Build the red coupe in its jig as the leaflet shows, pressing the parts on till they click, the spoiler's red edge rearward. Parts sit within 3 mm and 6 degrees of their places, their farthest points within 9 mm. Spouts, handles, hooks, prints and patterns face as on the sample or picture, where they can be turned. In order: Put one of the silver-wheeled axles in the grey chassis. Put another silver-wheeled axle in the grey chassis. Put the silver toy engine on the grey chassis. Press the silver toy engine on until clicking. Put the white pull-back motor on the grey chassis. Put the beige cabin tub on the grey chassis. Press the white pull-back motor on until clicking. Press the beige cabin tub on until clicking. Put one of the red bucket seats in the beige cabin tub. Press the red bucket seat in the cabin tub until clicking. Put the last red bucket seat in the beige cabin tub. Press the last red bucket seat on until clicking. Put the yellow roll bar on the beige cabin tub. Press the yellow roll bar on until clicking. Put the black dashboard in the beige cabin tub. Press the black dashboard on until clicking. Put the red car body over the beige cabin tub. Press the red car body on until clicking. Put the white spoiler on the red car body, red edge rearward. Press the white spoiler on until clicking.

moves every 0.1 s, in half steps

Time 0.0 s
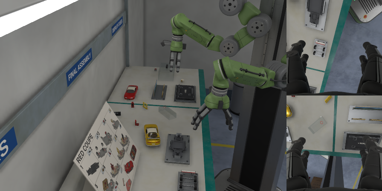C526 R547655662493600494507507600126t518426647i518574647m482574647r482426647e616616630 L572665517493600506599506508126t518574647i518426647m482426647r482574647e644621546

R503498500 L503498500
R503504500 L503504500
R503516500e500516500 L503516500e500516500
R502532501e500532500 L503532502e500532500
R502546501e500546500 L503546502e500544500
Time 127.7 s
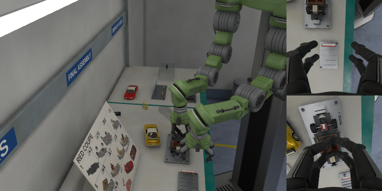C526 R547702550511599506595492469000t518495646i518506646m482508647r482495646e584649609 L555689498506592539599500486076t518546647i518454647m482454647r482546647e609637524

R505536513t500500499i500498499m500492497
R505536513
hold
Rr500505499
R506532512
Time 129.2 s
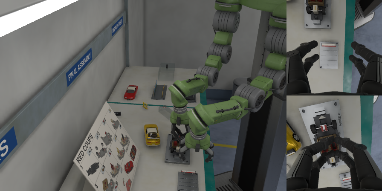C526 R548702550511599508595492468000t518492646i518508646m482508647r482494646e584648608 L554689498506592539599500486076t518546647i518454647m482454647r482546647e609637524

R503478502m500509500r500488501
R500478503
Rr500496500
Rr500499500
hold
Rt500503500i500496500m500497500r500503500
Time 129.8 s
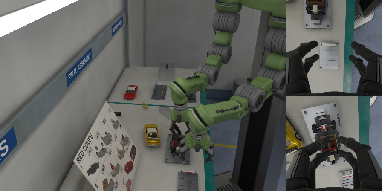C526 R548699550512599508595492469018t518483647i518517647m482517647r482483647e584646608 L554689498506592539599500486076t518546647i518454647m482454647r482546647e609637524

R502508501t500505500i500494500m500494500r500505500
R503516502t500505500r500505500
R502514504t500505500i500494500m500494500r500505500
Rt500505500i500494500m500494500r500505500
R500500503t500505500i500494500m500494500r500505500
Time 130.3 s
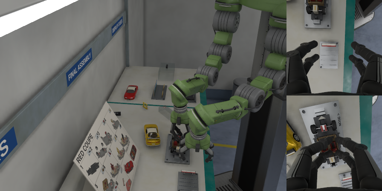C526 R548701550512599509595492469003t518490647i518509647m482510647r482489647e584648608 L554689498506592539599500486076t518546647i518454647m482454647r482546647e609637524

Rt500505500i500495500m500494500r500505500
R502500501t500504500r500506500
R502502501t500512494i500482491m500483491r500516492
R502504504t500517491i500475486m500476486r500523487
R501508506t500511494i500482491m500483491r500515492
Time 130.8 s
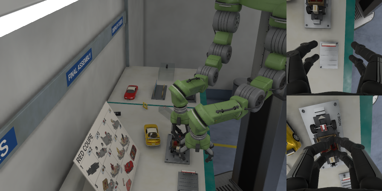C526 R548701550512599508595492469000t518495646i518505647m482506647r482493647e584648608 L554689498506592539599500486076t518546647i518454647m482454647r482546647e609637524

R501518508t500503499i500493497m500492497r500506498
R502530511
R502540514t500503498m500492497r500506498
R504550515i500494497
R504550515
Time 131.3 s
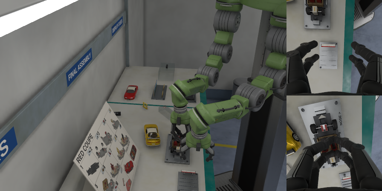C526 R548702550510599505595492469000t518493647i518506647m482508646r482494646e584649609 L555688499506592539599500486076t518546647i518454647m482454647r482546647e609637524

Rt500503498
hold
R505548513
R505544513
R504524508
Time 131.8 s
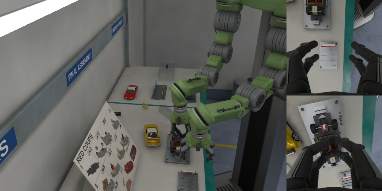C526 R547703550510599504595492469000t518493646i518505647m482509646r482494645e584650610 L555689499506592538599500486076t518546647i518454647m482454647r482546647e609638524

R505504503
R504500501i500495498
hold
R505502503
Rt500503499
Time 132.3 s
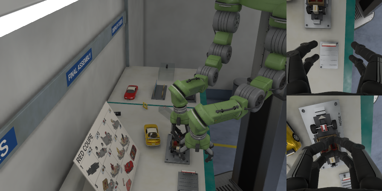C526 R548702550511599508595491469000t518493646i518505647m482507648r482493647e584648609 L554689498506592539599500486076t518546647i518454647m482454647r482546647e609637524

Rt500502499i500496498
Rt500499499i500500499m500497498r500502499
R503500502t500492500i500509500m500505499r500495500
R503488502t500488500i500514500m500510499r500490500
R503478502m500510500r500490500
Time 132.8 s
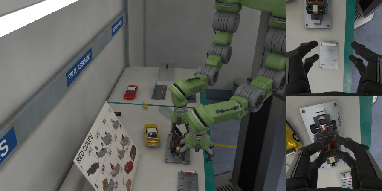C526 R548700550512599508595492469015t518484646i518514647m482512646r482488647e584648608 L554689498506592539599500486076t518546647i518454647m482454647r482546647e609637524

R500480503
Rt500499500i500503500
R500496503i500501500r500499500
Rt500501500i500499500
R500494503t500497500i500503500m500505500r500496500
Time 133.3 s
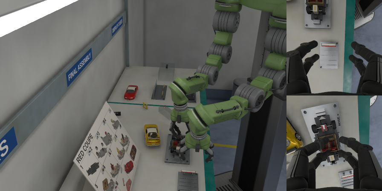C526 R548699550512599509595492469022t518481646i518519647m482517647r482483647e584646608 L554689498506592539599500486076t518546647i518454647m482454647r482546647e609637524

R498476510499508502500t500491500i500509500m500510500r500490500
R493458520500518503500t500486500i500514500m500515500r500485500
R488460538501536506500t500486500i500515500m500516500r500484500
R481476555501552508500
R475490563500562510500
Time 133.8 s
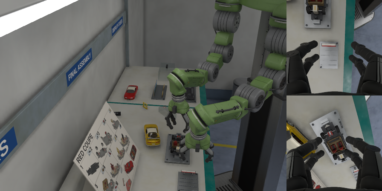C526 R544691558509599506582496443054t518465646i518535647m482535647r482465647e585644614 L554689498506592539599500486076t518546647i518454647m482454647r482546647e609637524

R474496565499564512500
R474500565500566510500
R475500563499566509500
R475500563499564509500
R475500563496564509500
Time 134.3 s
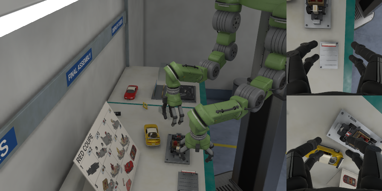C526 R537691574502600501537500407056t518464646i518536647m482536647r482464647e589646626 L554689498506592539599500486076t518546647i518454647m482454647r482546647e609637524

R475500563497564508500
R475500563495564507500
R474500565495564507500
R475500563493564507500
R475500563491564506500
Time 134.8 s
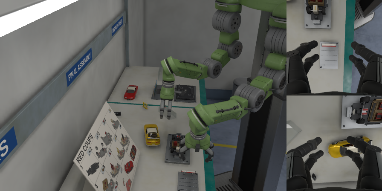C526 R530691589495600496480495402056t518464646i518536647m482536647r482464647e593648635 L554689498506592539599500486076t518546647i518454647m482454647r482546647e609637524

R475500563491564506500
R475498563492564504500
R475498563490564503500
R475500563488564504500
R475500563488564504500
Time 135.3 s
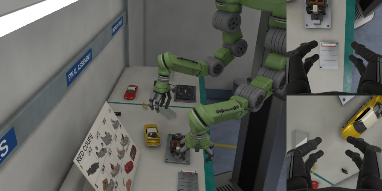C526 R524691604489599491435486425056t518464646i518536647m482536647r482464647e598648642 L554689498506592539599500486076t518546647i518454647m482454647r482546647e609637524

R475500563487562501500
R475500563487562501500
R475500563486564502500
R476500562484564501500e506506512
R476500562483562500500e503504510
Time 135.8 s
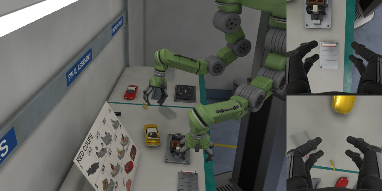C526 R516692621482597486404479480056t518464646i518536647m482536647r482464647e601649646 L554689498506592539599500486076t518546647i518454647m482454647r482546647e609637524

R475500563483562500500e500502510
R475498563484562498500e499500509
R477500564482562497500
R476500562480560498500
R476500562480560498500
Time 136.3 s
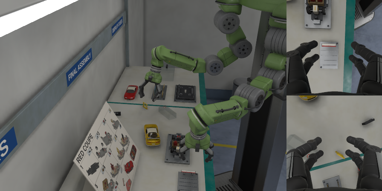C526 R509692637475595481408483536056t518464646i518536647m482536647r482464647e600649649 L554689498506592539599500486076t518546647i518454647m482454647r482546647e609637524

R475500563478562497500
R475506563479562495500
R475520560479558495500
R478538555479554495500
R484550540484538498500
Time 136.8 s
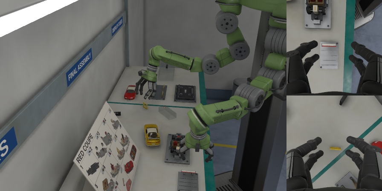C526 R502697651470593477438499579056t518464646i518536647m482536647r482464647e597648651 L554689499506592539599500486076t518546647i518454647m482454647r482546647e609637524

R494550523491522499500
R500532507
hold
hold
hold
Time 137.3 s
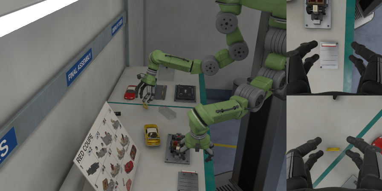C526 R502703653469592477443501582056t518464646i518536647m482536647r482464647e597650652 L554689499506592539599500486076t518546647i518454647m482454647r482546647e609637524

hold
R502500501
R501508498
R505522493500500503500
R506532492
R503534495
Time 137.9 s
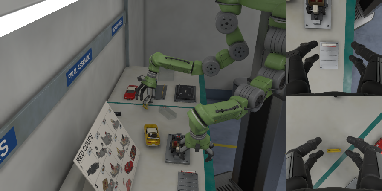C526 R502706652468592477443500582056t518464646i518536647m482536647r482464647e598652652 L554689499506592539599500486076t518546647i518454647m482454647r482546647e609637524

R501524498
R502514501
hold
hold
R503498500
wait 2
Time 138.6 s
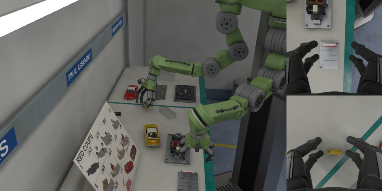C526 R502710652467592478443500582056t518464646i518536647m482536647r482464647e598653651 L554689499506592539599500486076t518546647i518454647m482454647r482546647e609637524

R503498500
hold
R503498500
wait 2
Rt500505500i500495500m500495500r500505500
hold
Ri500495500m500495500r500505500
Rt500505500i500495500m500494500r500505500
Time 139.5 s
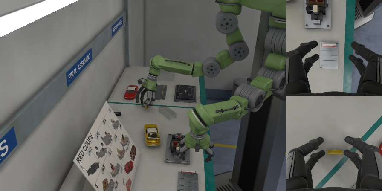C526 R502710652468592478443500582047t518469646i518532647m482531647r482469647e599653651 L554689499506592539599500486076t518546647i518454647m482454647r482546647e609637524

Ri500495500r500505500
Rt500505499i500492498m500492498r500508498
Rt500518494i500472490m500473490r500527490
Rt500504499i500493498m500492498r500507498
Rt500497502i500506502m500501501r500499501
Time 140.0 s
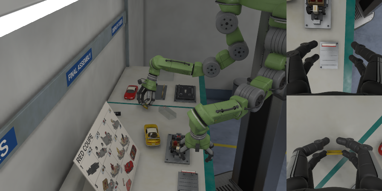C526 R502710652468592478443500582017t518481644i518514642m482526646r482474646e599653651 L554689499506592539599500486076t518546647i518454647m482454647r482546647e609637524

hold
R503488500r500500501
R503466500
R504440491500498500500t500499500m500499500
R510420473500496500500
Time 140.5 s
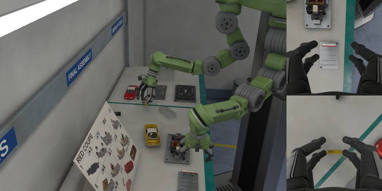C526 R503702650468592477442500581037t518474647i518527646m482528647r482472647e599651651 L554689499506592539599500486076t518546647i518454647m482454647r482546647e609637524

R518424447501492498500r500502500
R526444418501486498500m500498499
R533466401500484497500
R535476395498482499500e515498489
R535480395498482499500e511500491
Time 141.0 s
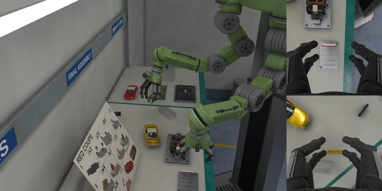C526 R509691630471592475434499575038t518473647i518527646m482527647r482472647e603647649 L554689498506592539599500486076t518546647i518454647m482454647r482546647e609637524

R533480394500482500500m500498500e506498492
R531482400498482499500r500502499e499498492
R530484409498484499500r500503499e494500491
R525486427498488499500e493498493
R519490449498492499500e495496494
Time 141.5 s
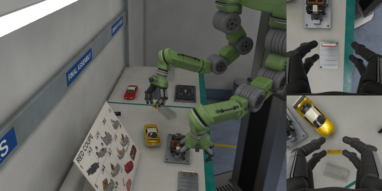C526 R517686605475593472424499565038t518473647i518527646m482528647r482473647e604647647 L554689498506592539599500486076t518546647i518454647m482454647r482546647e609637524

R511494474498494499500m500497499e495498497
Re497500498
R503498500
hold
hold
Rm500497500
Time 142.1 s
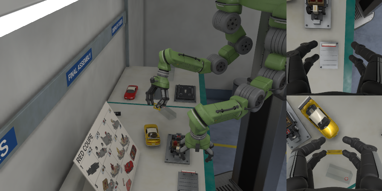C526 R518686602476593471423500563038t518473647i518527646m482527646r482473647e604646646 L554689498506592539599500486076t518546647i518454647m482454647r482546647e609637524

hold
R500500503
Rm500496499r500503499
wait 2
B500498505
B501491518
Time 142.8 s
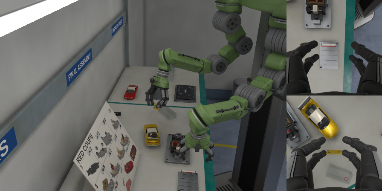C526 R518686602476593471422500563038t518473647i518527646m482527647r482473646e603646646 L555689498506592539599500486076t518546647i518454647m482454647r482546647e610637524

B503482536
B504474553
B505470562
Rr500504500 B505469564
B505472557
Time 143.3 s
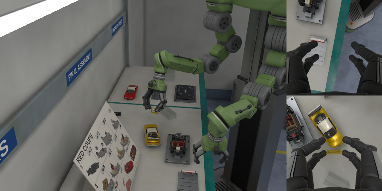C526 R514686590482592467412500548038t518473647i518527646m482527647r482473647e591646648 L569689494499592539600500504076t518546647i518454647m482454647r482546647e619637529

B504479544
B502488526
Rr500504499
hold
hold
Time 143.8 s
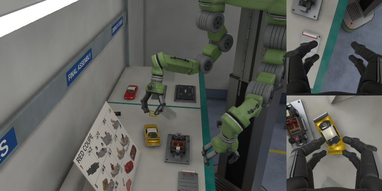C526 R513686584485593465409500540038t518473647i518527646m482527647r482473647e585646648 L576689493496592539599500513076t518546647i518454647m482454647r482546647e623637532

Rr500504499
hold
hold
R498500503
hold
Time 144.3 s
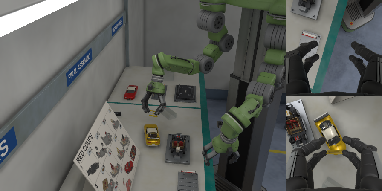C526 R513686584485593465409500541038t518473647i518527646m482527647r482473647e585646648 L576689493496592539599500512076t518546647i518454647m482454647r482546647e623637532

Rr500504498
hold
hold
R512500486500498500500r500504499
R523502467500494500500
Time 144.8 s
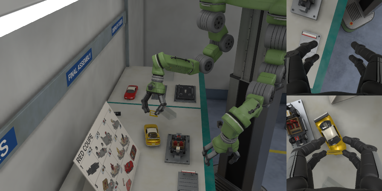C526 R514686583485593465408500540038t518473647i518527646m482527647r482473646e585646648 L576689493495592539599500513076t518546647i518454647m482454647r482546647e623637532

R539502442500488500500
R551504424500486500500r500504500
R561504413497484500500
R563504407497482500500m500496499
R565504408497482500500
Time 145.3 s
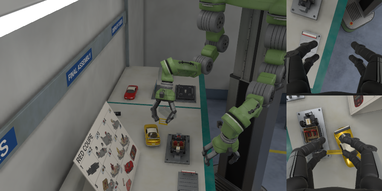C526 R527688563489592464404500528038t518473647i518527646m482527647r482473647e583646643 L576689493496592539599500512076t518546647i518454647m482454647r482546647e623637532

R563504407497482500500
R561512411497484500500
R557518415497484500500
R541530441497488500500
R526534467
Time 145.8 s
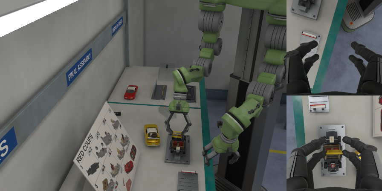C526 R541692541493592462401499515038t518473647i518527646m482527647r482473647e581646633 L576689493496592539599500512076t518546647i518454647m482454647r482546647e623637532

R510526490498498499500
hold
hold
Rm500495500
Rr500505500
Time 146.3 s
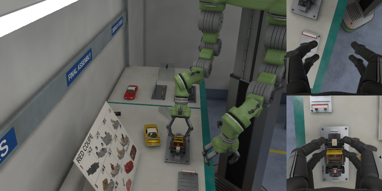C526 R543695540494592461401500514038t518473647i518527646m482527647r482473647e581647633 L577689493495592539599500513076t518546647i518454647m482454647r482546647e623637532

hold
R500500503r500505499
R501510506500498500500m500496499
R501520508
R501526508m500495498
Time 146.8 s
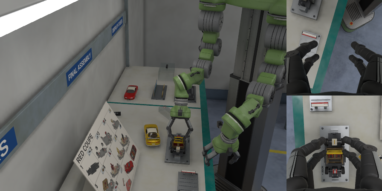C526 R543697540494592461401500513038t518473647i518527646m482527647r482473647e581648633 L577689493495592539599500513076t518546647i518454647m482454647r482546647e623637532

R500524503m500495498
R500520503
R500516500
R500512500
R500510500
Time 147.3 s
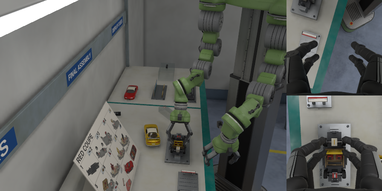C526 R543702540494592461401500513038t518473647i518527646m482527647r482473647e582649633 L576689493495592539599500513076t518546647i518454647m482454647r482546647e623637532

R502506501
hold
Rr500505498
hold
Rt500497500i500503500m500499499r500501499
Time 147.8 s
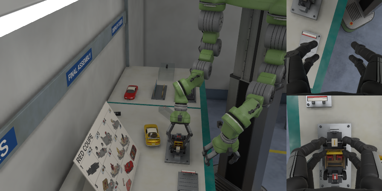C526 R543703540494592461401500513038t518473647i518527646m482527646r482473646e582650633 L577689493495592539599500513076t518546647i518454647m482454647r482546647e623637532

Rt500491500i500509500m500505499r500494499
Rt500491500i500509500m500508499r500492499
Rm500509500r500491500
hold
Rm500503501r500497501
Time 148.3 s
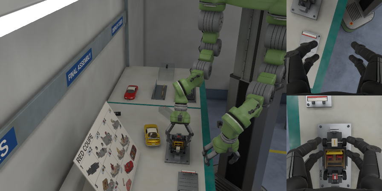C526 R543703540494592461401500513056t518464647i518536646m482536646r482465646e582650633 L577689493495592539599500513076t518546647i518454647m482454647r482546647e623637532

hold
hold
R500488500506500499500t500503500i500497500m500497500r500503500
R500478500514500498500t500509500i500492500m500492500r500508500
R500478497525500496500t500512500i500488500m500488500r500512500
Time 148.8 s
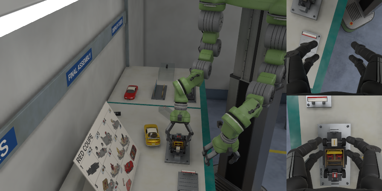C526 R543701540495594465401500513051t518467647i518534647m482534647r482466646e581648631 L577689493495592539599500513076t518546647i518454647m482454647r482546647e623637532

R500488497533500494500t500512500i500488500m500488500r500512500
R498492496533502494500i500488500m500488500r500512500
R500496497528502495500t500506500i500495500m500495500r500505500
R500496500517500497500t500504500i500495500m500495500r500505500
Rt500506498i500494498m500493498r500506498
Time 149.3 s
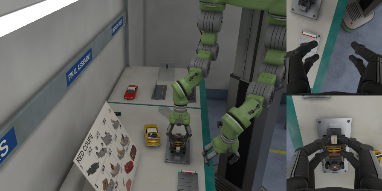C526 R542700539499599488401500514025t518480647i518520647m482521647r482479647e575640617 L576689492496592539599500512076t518546647i518454647m482454647r482546647e623637532

Rt500515494i500480492m500479492r500520492
Rt500503499i500497499m500497499r500503499
R500500503t500496502i500504502m500504502r500496502
R502508501500502500500
R500514503502502501500m500506502
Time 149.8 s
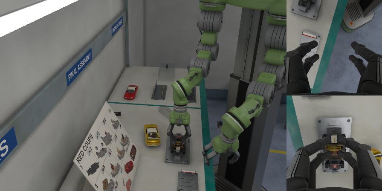C526 R542701540499599489401501514016t518483646i518515646m482516646r482484646e575640617 L577689493495592539599500513076t518546647i518454647m482454647r482546647e623637532

R502518504
R501522506e500514500
R501528506i500501500m500503501e500518500
R499536504m500503502r500498502
R499536504
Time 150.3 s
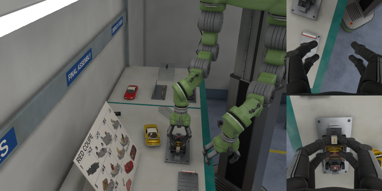C526 R542702539498599489401499515020t518482647i518518646m482516644r482483644e575641616 L577689493495592539599500513076t518546647i518454647m482454647r482546647e623637532

R501534506r500498503
R501518506m500504504r500498504
R501504506r500497504
R501500506m500504504r500497504
Rm500505503r500496503
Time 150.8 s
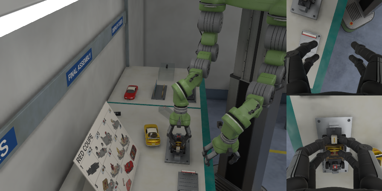C526 R542701539499600491401500515020t518482647i518518646m482516646r482483646e575641616 L576689493496592539599500513076t518546647i518454647m482454647r482546647e622638532

hold
Rm500506502
Rt500498500i500502501m500508502r500493502
Rt500493500i500507500m500514501r500487501
R500502503m500516500r500485501
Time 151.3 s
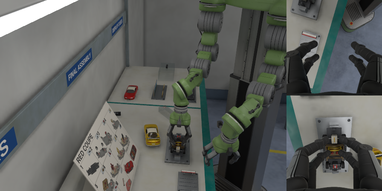C526 R543701540498599490401500515022t518481647i518519647m482517648r482483647e575641616 L577689493495592539599500513076t518546647i518454647m482454647r482546647e623637532

R500490503m500515500r500485500
R500478503m500506499r500493499
R500478503m500497499r500502499
Rm500494499r500505499
hold
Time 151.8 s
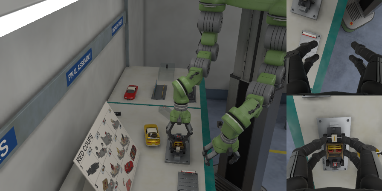C526 R543698540498599490401500515034t518475647i518525646m482529647r482472647e575640617 L577689493495592539599500512076t518546647i518454647m482454647r482546647e623637532

Rm500497500
R498494503t500497500i500503500m500501500r500499500
R493476510t500491500i500509500m500507500r500493500
R487456522497498500500t500487500i500513500m500512500r500488500
R466460552494496501500
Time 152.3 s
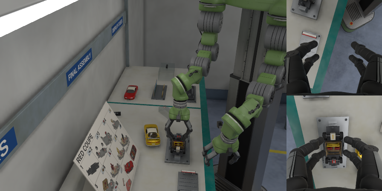C526 R541694541498599489401500514049t518467647i518532647m482532647r482469647e575638618 L576689493495592539599500513076t518546647i518454647m482454647r482546647e623637532

R446476580493494500500
R433492595491494499500
R428496599491492499500
R428500599491492499500
R429502597493492500500
